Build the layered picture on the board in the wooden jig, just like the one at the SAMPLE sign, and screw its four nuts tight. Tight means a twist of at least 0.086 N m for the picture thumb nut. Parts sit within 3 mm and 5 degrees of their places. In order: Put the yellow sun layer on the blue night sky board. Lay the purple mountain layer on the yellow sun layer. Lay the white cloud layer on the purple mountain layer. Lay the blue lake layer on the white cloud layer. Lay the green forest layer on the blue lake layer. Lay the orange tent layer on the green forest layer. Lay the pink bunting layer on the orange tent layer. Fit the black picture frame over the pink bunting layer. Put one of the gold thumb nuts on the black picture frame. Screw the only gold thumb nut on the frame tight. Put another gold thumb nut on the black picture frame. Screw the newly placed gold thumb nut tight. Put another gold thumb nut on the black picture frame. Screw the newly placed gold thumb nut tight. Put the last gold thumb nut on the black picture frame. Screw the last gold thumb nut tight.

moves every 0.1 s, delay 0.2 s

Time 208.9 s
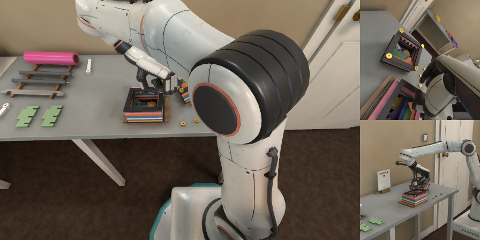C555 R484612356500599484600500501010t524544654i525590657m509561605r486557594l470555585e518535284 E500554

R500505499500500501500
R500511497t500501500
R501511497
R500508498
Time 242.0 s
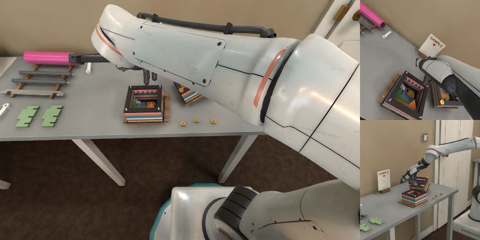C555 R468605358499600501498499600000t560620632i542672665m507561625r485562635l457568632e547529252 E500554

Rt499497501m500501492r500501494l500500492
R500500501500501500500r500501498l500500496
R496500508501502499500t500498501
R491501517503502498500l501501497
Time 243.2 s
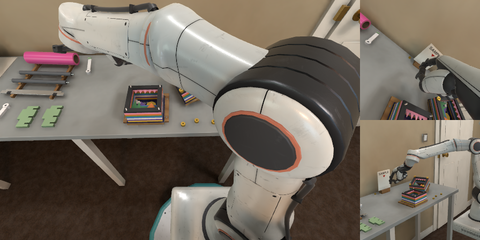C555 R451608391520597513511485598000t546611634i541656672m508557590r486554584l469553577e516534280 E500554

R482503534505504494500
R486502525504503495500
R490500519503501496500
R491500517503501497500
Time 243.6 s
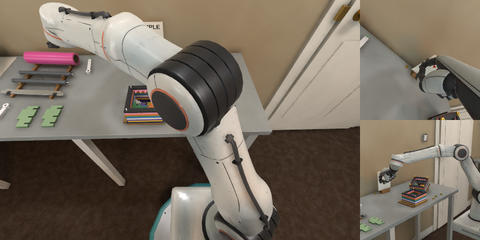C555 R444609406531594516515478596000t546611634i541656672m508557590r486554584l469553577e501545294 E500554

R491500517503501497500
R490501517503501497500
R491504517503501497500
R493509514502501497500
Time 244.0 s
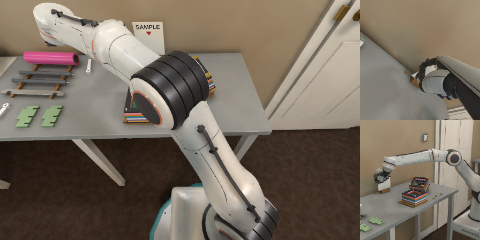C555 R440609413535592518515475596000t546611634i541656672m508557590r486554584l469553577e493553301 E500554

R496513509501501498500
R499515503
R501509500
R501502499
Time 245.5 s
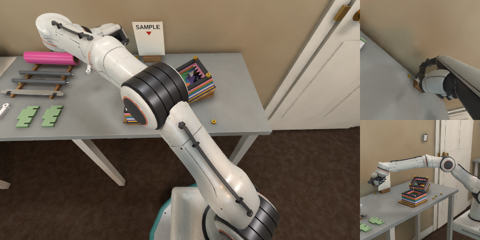C555 R437616419539590519516473595000t546611634i541656672m508557590r486554584l469553577e489560305 E500554

R508509504
R513515507
R515518509
R517520510501500500500
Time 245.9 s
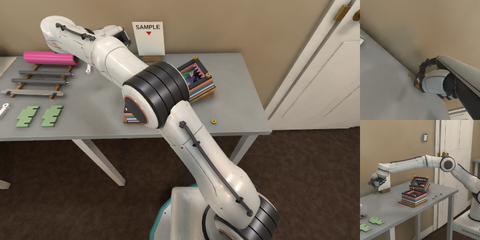C555 R441621421539590519516473595000t546611634i541656672m508557590r486554584l469553577e490559305 E500554

R516521510
R516520510
R516520510500499500500
R512519507
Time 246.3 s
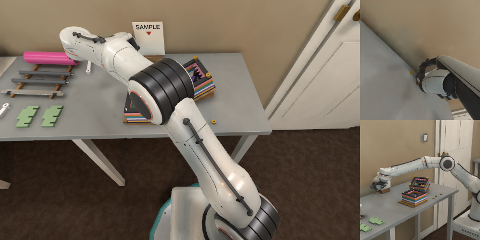C555 R447629426539590520516472595000t546611634i541656672m508557590r486554584l469553577e492559308 E500554

R507517503
R503513500
R500510498
R498506496
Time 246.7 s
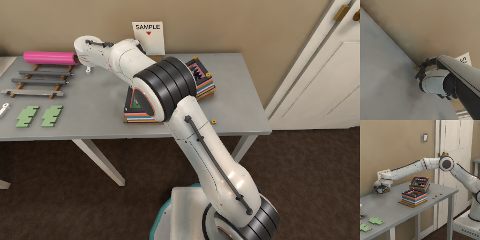C555 R450637428539590520515472595000t546611634i541656672m508557590r486554584l469553577e493560309 E500554

R495502493
R493500490
R491500487
R491500486i501497501
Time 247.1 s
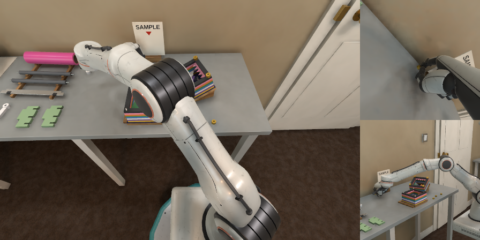C555 R447639425539590521515471595000t546611634i540658672m508557590r486554584l469553577e492560308 E500554

R490500486
R492500488i501496501
R493499489
R495495493i501496502
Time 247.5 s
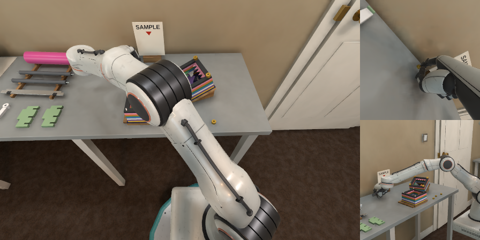C555 R444639420539590521515471595000t546611634i541658672m508557590r486554584l469553577e490559306 E500554

R499487497
R502476496i500497501
R502466489i499501500
R501466485i499502499
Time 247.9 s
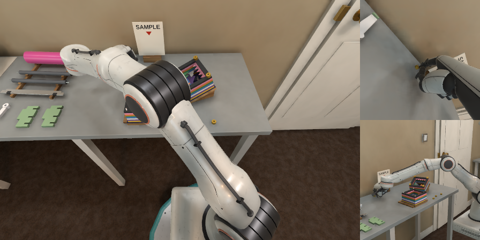C555 R442634418539590521515472595000t546611634i541653673m508557590r486554584l469553577e491558304 E500554

R501472486i500502499
R501481490
R501491495
R501498499
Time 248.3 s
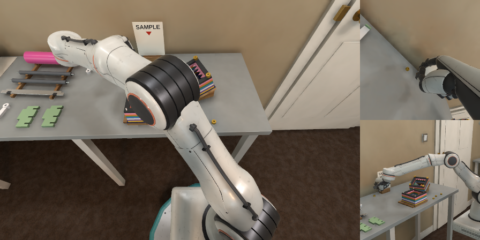C555 R442622412539590521515472595000t546611634i541656672m508557590r486554584l469553577e494552300 E500554

hold
hold
R499501504498504504500
R496504508496508509500
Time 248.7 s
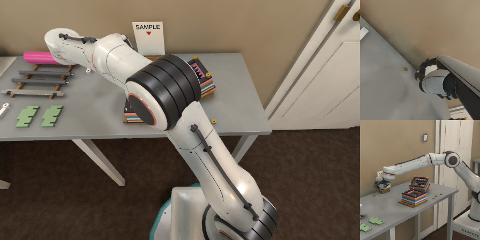C555 R442622412539590520516473595000t546611634i541656672m508557590r486554584l469553577e494552300 E500554

R495506510495510512500
R494505510495511513500
R495505511496510514500
R495506510496509514500
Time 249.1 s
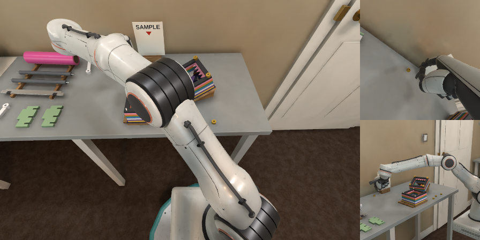C555 R439625417524597508535484592000t546611634i541656672m508557590r486554584l469553577e491559306 E500554

R495506510496510514500
R495508509497509514500
R497510507498506510500
R499511503499503506500
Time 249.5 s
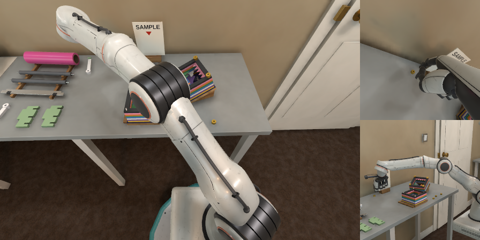C555 R435629420506600501548496588000t546611634i541656672m508557590r486554584l469553577e491565312 E500554

R499512500500501504500
R499509498
R497505494
R494501491
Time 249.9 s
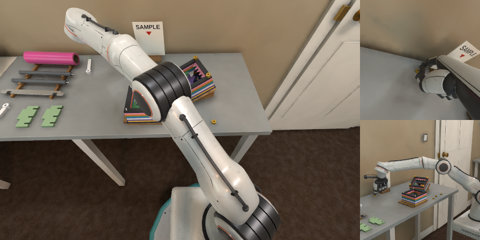C555 R434634421500600500551500586000t546611634i541657672m508557590r486554584l469553577e491565313 E500554

R492500489
R491500487
R490500486i500497501
R491500486
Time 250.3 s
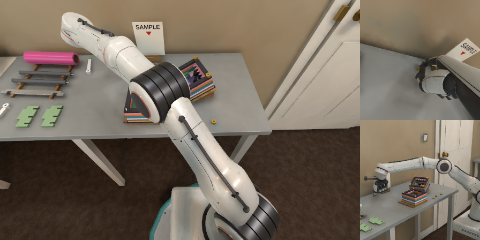C555 R431635417500600500551499586000t546611634i541658671m508557590r486554584l469553577e490564311 E500554

R492500488i500496502
R494498490499500500500
R498493495
R502487498
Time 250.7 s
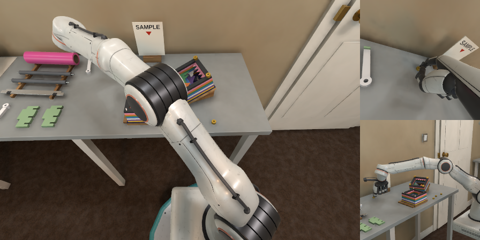C555 R427634412501600500551499586000t546611634i541656672m508557590r486554584l469553577e489563309 E500554

R511484495
R520485489i500501499
R521488488i500502499
R518492490
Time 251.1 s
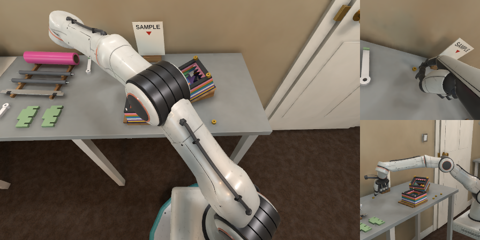C555 R432629409500600500550500586000t546611634i541654673m508557590r486554584l469553577e492558306 E500554

R510496494
hold
R501499499
hold
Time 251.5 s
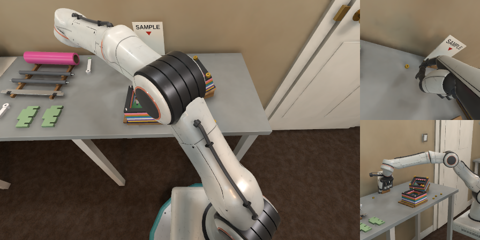C555 R435627407500600500551500586000t546611634i541656672m508557590r486554584l469553577e496553303 E500554

hold
Rt500491511i497499501m500500501
Rt496461534i490497502m501501505r500500501l501500501
Rt487422543i485494503m501501508r500501505l501500502
Rt480393528i486494503m501503511l501501504
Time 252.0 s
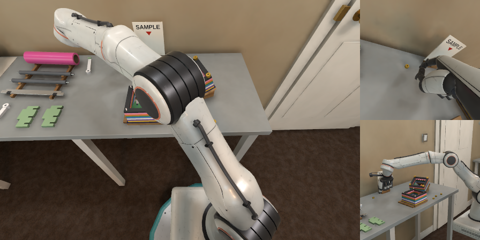C555 R435627407500600500551500586000t546598650i537655673m508557592r486554584l469553577e496553303 E500554

Rt481425510i491495502m500504510r500503507l501501503
Rt488453495r500502505
Rt494481495r500502504l501500502
Rl501501502
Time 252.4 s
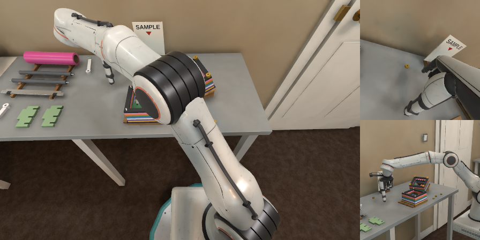C555 R435627407500600500551500586093t523491677i522648676m508562605r486556592l470554581e496553303 E500554

Rt499504501i500498501l500501503
Rt500512501i500492502l500501502
Rt500515501i499489501
Rt500511500i500489501
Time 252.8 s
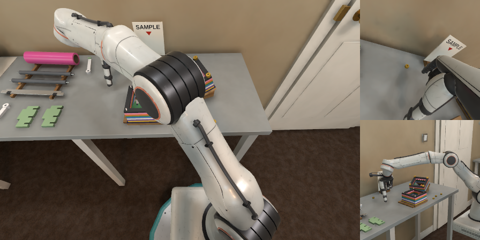C555 R435627407500600500551500586086t522495677i522642678m508562605r486557593l470555584e496553303 E500554

Rt500510500i500489500
Rt500512500i500488500
Rt500512500i500489500
Rt500510500i500489500
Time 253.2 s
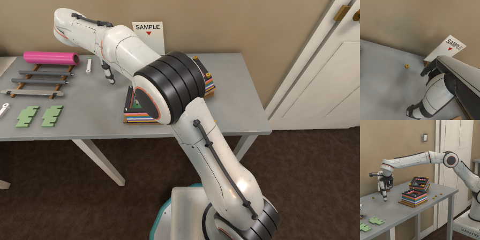C555 R435627407500600500551500586063t521510677i521626678m508562605r486557593l470555585e496553303 E500554

Rt500509499i500489500
Rt500509495i500489494
Rt500508489i500490489
Rt501504499i500497501m500500499
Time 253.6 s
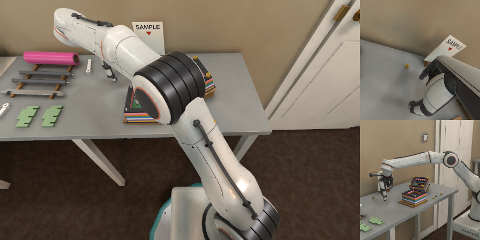C555 R435627407500600500551500586042t522523674i522610674m508562605r486557593l470555585e496553303 E500554

Rt500495505i500501499m501500500
Rt500497504i500499495
Rt500500498m500500501
Rt500504491
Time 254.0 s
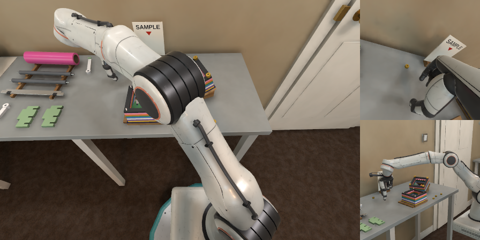C555 R435627407500600500551500586042t522521675i522607669m509562605r486557593l470555585e496553303 E500554

Rt500506488i501497495
Rt501510483i502492489
Rt501511488i502489491
Rt502510493i502490495
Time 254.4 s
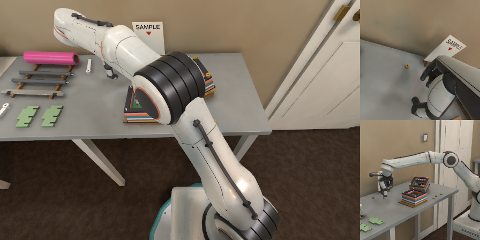C555 R435627407500600500551500586031t522530661i523602661m509562606r486557593l470555585e496553303 E500554

Rt501507498i501494499
Rt501504500i501495500
Rt500503500i500497500
Rt500499500i500499499m500500499
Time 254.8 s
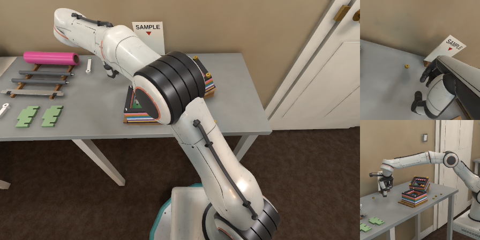C555 R435627407500600500551500586015t524541654i525592657m509562606r486557593l470555585e496553303 E500554

Rt500503499i500496498m500500497r500500498l501501498
Rt500501500i500499500m500501500r500500501l501500500
Rt500502499i500497499m500500499r500500499l500500499
Rt500500501i500501501m500500502r500500501l500500501
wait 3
R504492499503500502500
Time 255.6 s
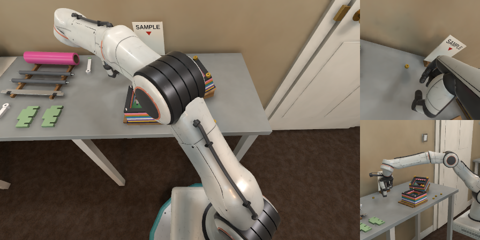C555 R435627407500600500551500586012t524542655i525591656m509562605r486557594l470555584e496553303 E500554

R508487499507499504500
R513487500513498506500
R517492500517498508500
R520494500519499511500
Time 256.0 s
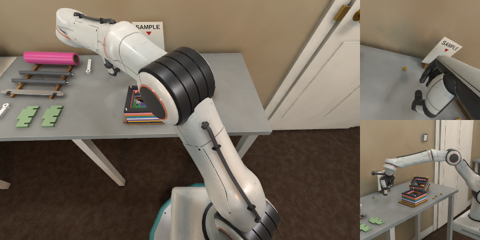C555 R439623408494599514549491587013t524542655i525591657m509562605r486557594l470556584e502546298 E500554

R522495499520500512500
R521496499519501512500
R520497499518501512500
R519498500517502511500
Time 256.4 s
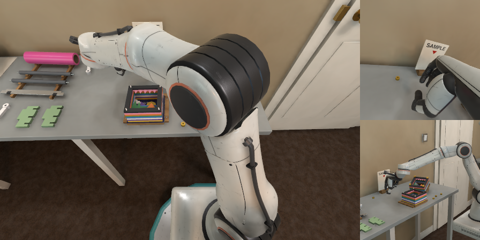C555 R447621410477588541552475582013t524542655i525591657m509562605r486557594l470556584e514536286 E500554

R517498500515503510500
R512498500511502508500
R506498500505501505500
hold
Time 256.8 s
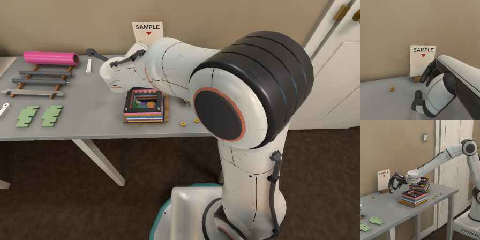C555 R452620411467575558557467575013t524542655i525591657m509562605r486557594l470556584e519534282 E500554

hold
hold
R501497500
R501491500e499492501
